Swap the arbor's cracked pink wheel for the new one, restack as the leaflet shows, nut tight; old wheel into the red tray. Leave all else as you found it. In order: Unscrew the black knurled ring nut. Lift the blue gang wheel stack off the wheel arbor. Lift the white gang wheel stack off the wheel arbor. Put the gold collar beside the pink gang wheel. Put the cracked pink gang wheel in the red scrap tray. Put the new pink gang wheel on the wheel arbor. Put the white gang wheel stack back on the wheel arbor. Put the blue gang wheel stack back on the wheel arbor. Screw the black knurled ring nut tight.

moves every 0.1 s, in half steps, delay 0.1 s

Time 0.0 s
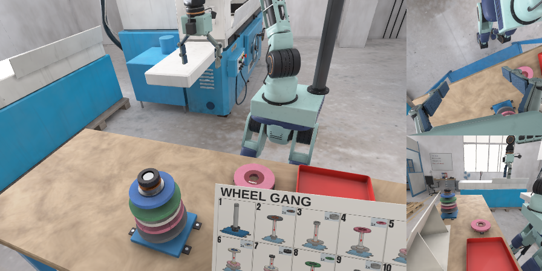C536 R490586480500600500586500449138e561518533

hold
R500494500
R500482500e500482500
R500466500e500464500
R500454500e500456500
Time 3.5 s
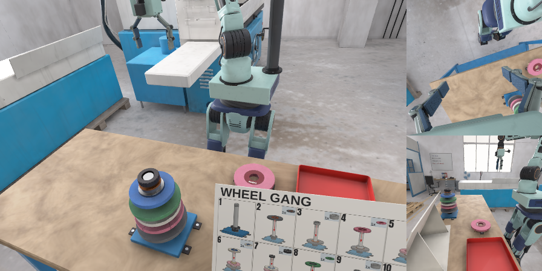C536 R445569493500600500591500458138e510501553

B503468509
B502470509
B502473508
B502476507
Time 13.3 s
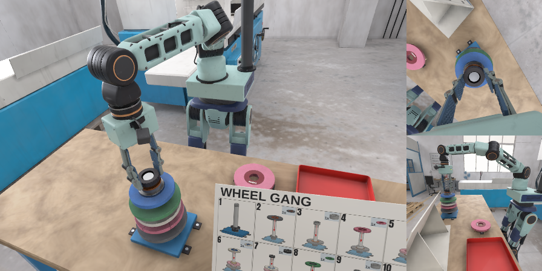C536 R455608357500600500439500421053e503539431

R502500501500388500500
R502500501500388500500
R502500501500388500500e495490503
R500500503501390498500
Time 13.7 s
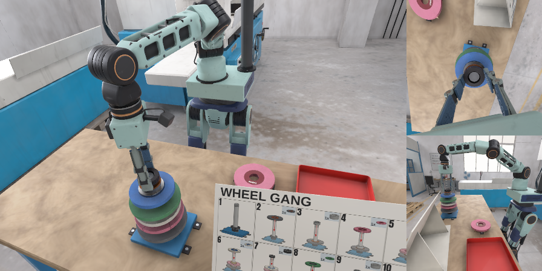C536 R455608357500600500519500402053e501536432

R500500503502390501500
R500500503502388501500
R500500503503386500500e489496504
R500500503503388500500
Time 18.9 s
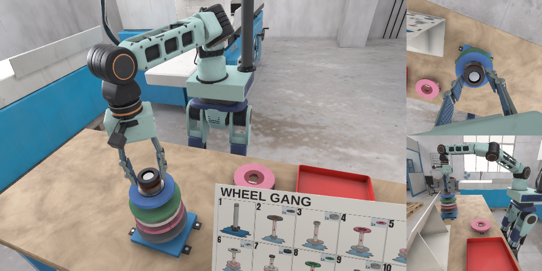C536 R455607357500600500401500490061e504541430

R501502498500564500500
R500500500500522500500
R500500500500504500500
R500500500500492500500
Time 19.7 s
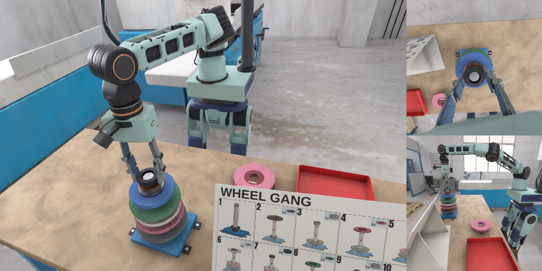C536 R455607357500600500400500506053e504542430

R500500500502386501500
R500500500502384501500e495492503
R500500500500386500500
R500500500500386500500
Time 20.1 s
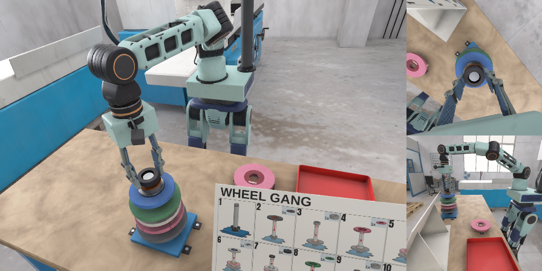C536 R455607357500600500430500429053e503540431

R500500500502384501500e495490503
R502500501502384501500
R502500501503386500500
R500500503503386500500e489492504
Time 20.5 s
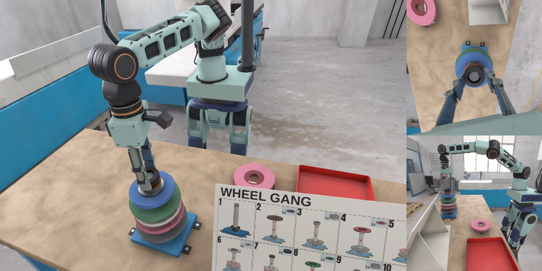C536 R455607357499600500508500400053e502537432

R500500503503384500500
R500500503503384500500
R500500503503386500500
R500500503502386501500e492494501
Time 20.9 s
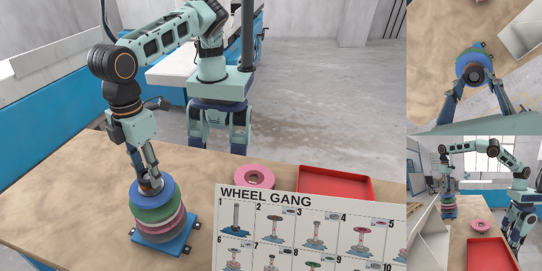C536 R455607357500600499581499442053e499534433

R500500503502386501500
R500500503502384501500
R499502502503384503500
R499502502503386503500
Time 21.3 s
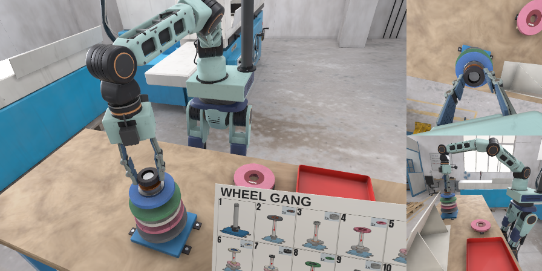C536 R455607357501600499597499524053e497532435

R499502502502386501500e495494506
R497502503500388500500
R497502503500386500500
R497502503500386500500
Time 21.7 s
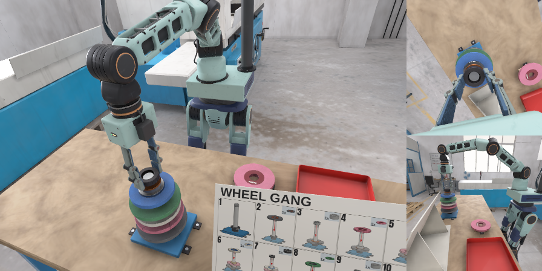C536 R455607357500600500546500589053e494531436

R499502502500386500500
R499502502502386501500e488494505
R499502502502384501500
R499502502502392501510
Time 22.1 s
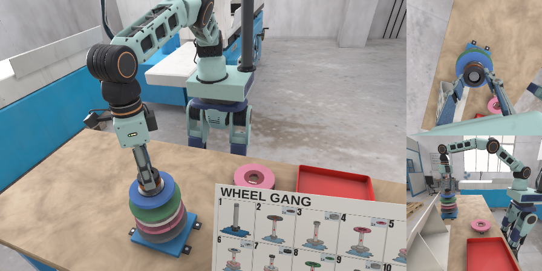C536 R455607357500600500463500593053e491528437

R499502502503434500508
hold
hold
R500500500
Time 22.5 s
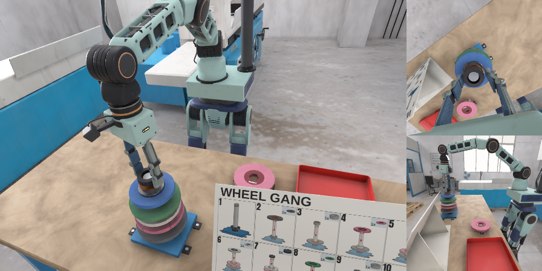C536 R455607357500600500422500562061e488528438

hold
hold
R500500500498548499500e513502498
R500500500498594499500
R500500500500612500500
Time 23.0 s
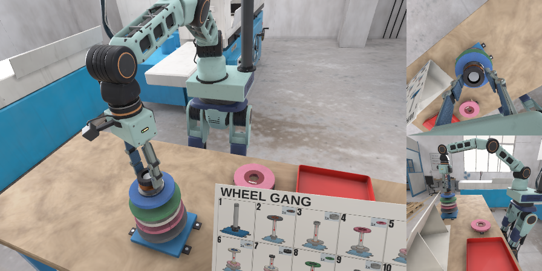C536 R455607357500600500431500573061e489528438

R500500500500614500500
R500500500499616502500
R500500500499614502500e521508491
R500498500500614500500
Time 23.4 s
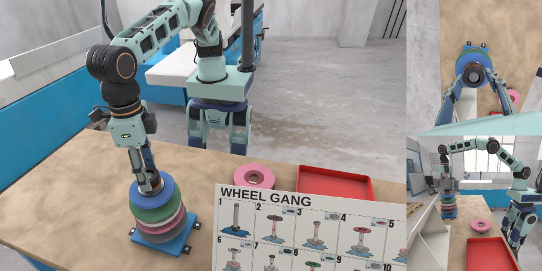C536 R455607357500600500499500600061e492529437

R501500498500614500500
R500500500500614500500
R500500500498614499500
R500500500498614499500e515512492
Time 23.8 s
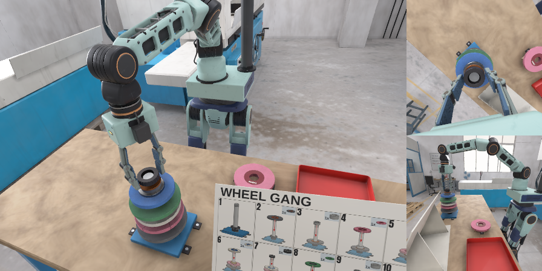C536 R455607357500600500575500566061e495531435

R500500500500614500500
R501500498500614500500
R500500500500616500500
R499500502498614499500
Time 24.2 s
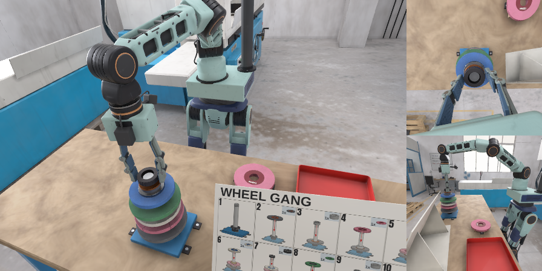C536 R455607357500600500597500476061e498534434

R500500500498614499500e514514493
R500500500500614500500
R501502498500614500500
R501500498500614500500
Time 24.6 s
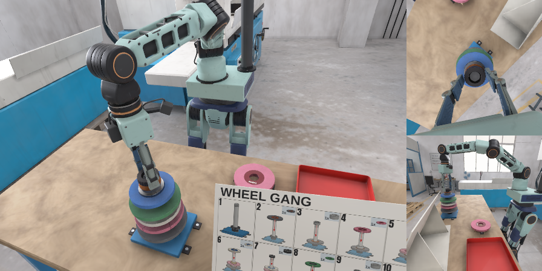C536 R455607357500600500545500411061e500536432

R499500502500614500500
R500500500498614499500e512512495
R500500500497614500500
R500500500500614500500
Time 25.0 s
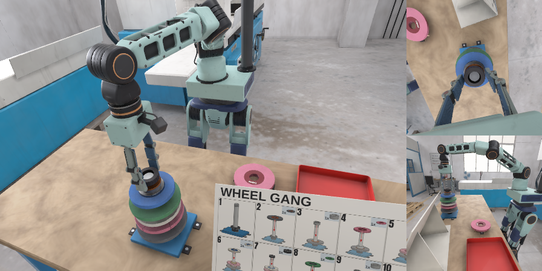C536 R455607357500600500472500404061e502539431

R500500500500614500500
R497502500500616500500e507514495
R503500500498616499500
R500500500500614500500
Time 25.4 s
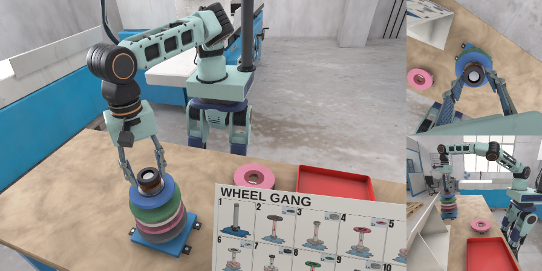C536 R455607357500600500405500469061e504541430

R500500500500606500487e504514495
R500500500500566500500
R500500500500524500500
hold
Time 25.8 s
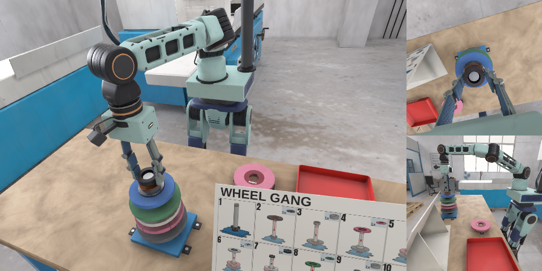C536 R455607357500600500407500536056e504543429

R500500500500492500500
R500500500500452500500
R500500500500408500500
R500500500500388500500e497490503
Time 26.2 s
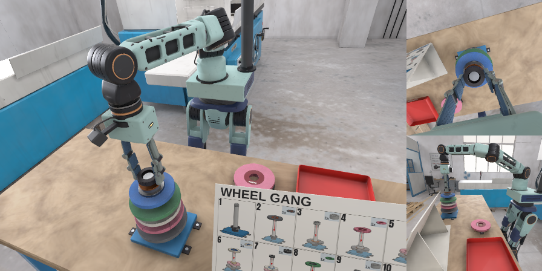C536 R455607357500600500406500534053e504543430

R500500500500388500500
R500500500502384501500
R500500500502386501500
R500500500500386500500e496490505
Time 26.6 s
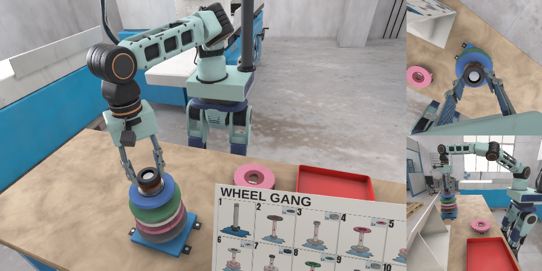C536 R455607357500600500417500445053e503540431

R500500500500384500500
R502500501500384500500
R502500501500386500500
R502500501500386500500e495490503
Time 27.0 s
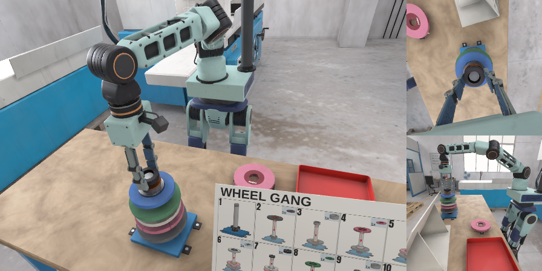C536 R455607357500600500487500401053e502537432

R502500501503384500500
R500500503503384500500
R500500503503386500500
R500500503502384501500e492492504
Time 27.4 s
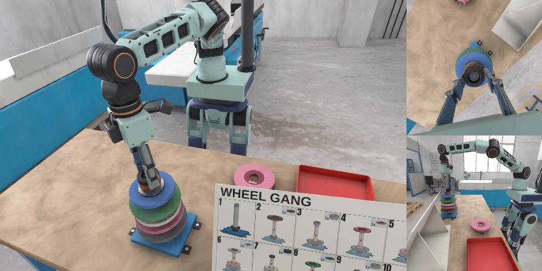C536 R455607357500600500566500425053e500535433

R500500503502384501500
R500500503502386501500
R500500503502386501500
R500500503502388501500e490494502
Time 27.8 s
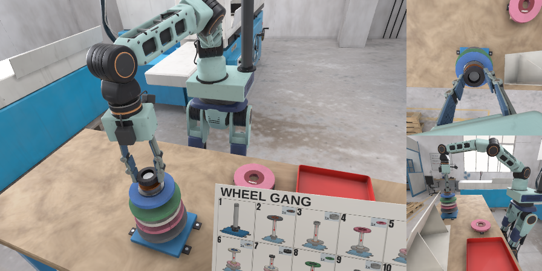C536 R455607357500600499600500503053e497532434

R499500504502394501500
R497500503502434501500
R497500503502476501500
hold
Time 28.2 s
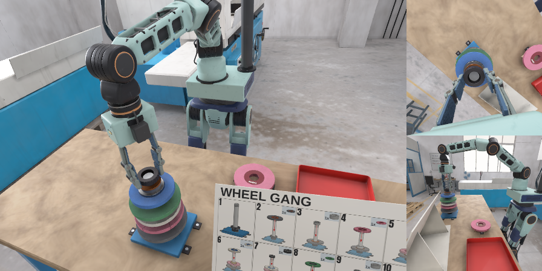C536 R455607357501600499574500567053e495531435

hold
R497500503502454501500
R497500503502406501500
R497500503502388501500
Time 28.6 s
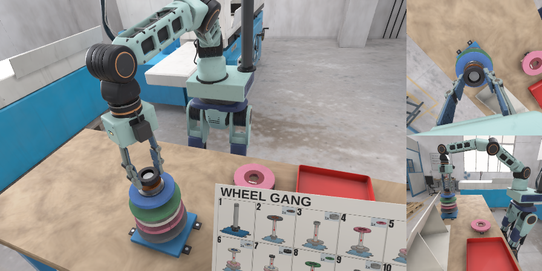C536 R455607357500600500563500578053e494531435

R497500503500386500500e490492505
R497502503500386500500
R497502503502386501500
R497502503502386501500
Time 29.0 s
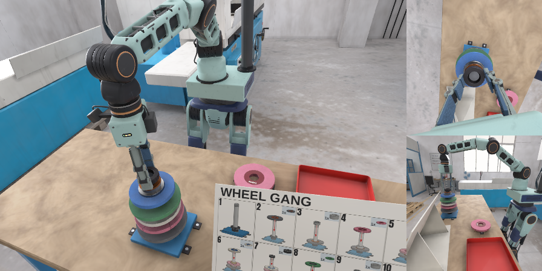C536 R455606357500600500483500599053e492529437

R499502502502394501510
R497502500502432501508
hold
hold
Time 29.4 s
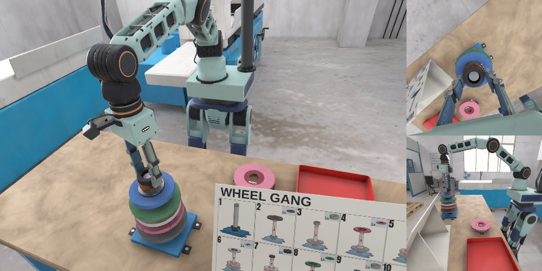C536 R455607357499600500423500563060e489527438

R502498501501508498500
R502500501500548500500e512504495
R500500500498592499500
R501500498498612499500
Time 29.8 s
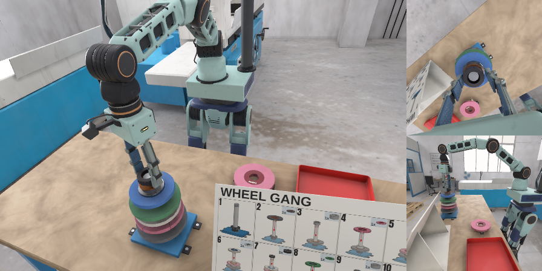C536 R455606357500600500426500567061e489528438

R497500500500612500500
R500500500500614500500e521510491
R503500500500616500500
R503500500500614500500
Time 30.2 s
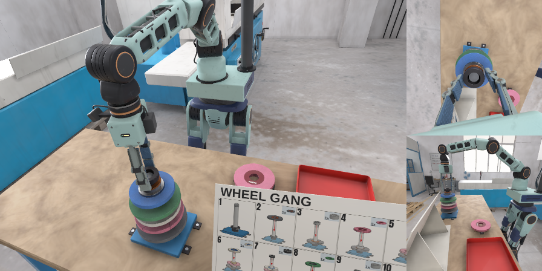C536 R455607357500600500498500600061e493529436

R497500500500614500500
R498500499500614500500
R501500498500614500500e516514493
R502500501500614500500
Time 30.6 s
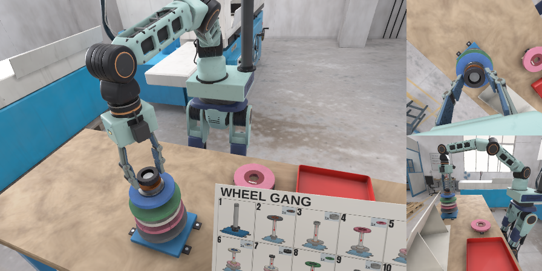C536 R455607357500600500581500558061e495531435

R502500501500614500500
R500500500497616500500
R498500499499614502500e514512493
R500500500500612500500
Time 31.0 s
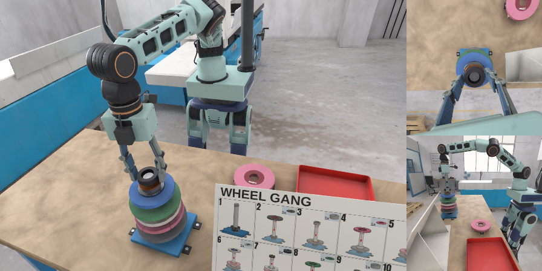C536 R455607357500600500597500475061e498533434

R500502500498612499500
R499500502498616499500
R500498500500614500500e509516492
R501500498500612500500
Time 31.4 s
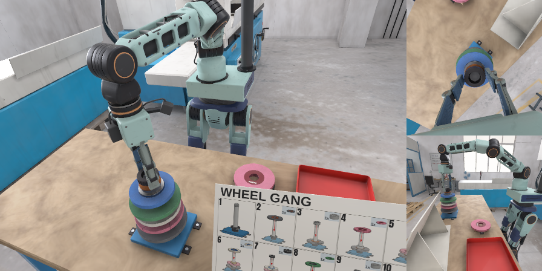C536 R455607357500600500545500411061e500535433

R501502498498614499500
R499500502498614499500
R500500500500614500500e510516495
R500500500500614500500
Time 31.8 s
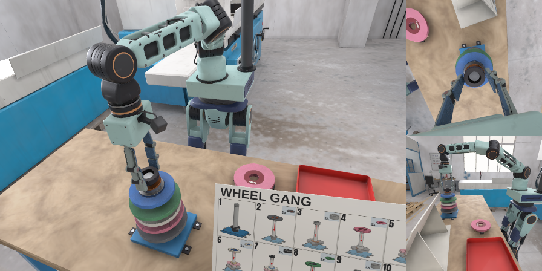C536 R455607357500600500462500407061e502538431

R501500498500612500500
R499500502500614500500
R500500500500614500500e508516496
R500500500499614502500
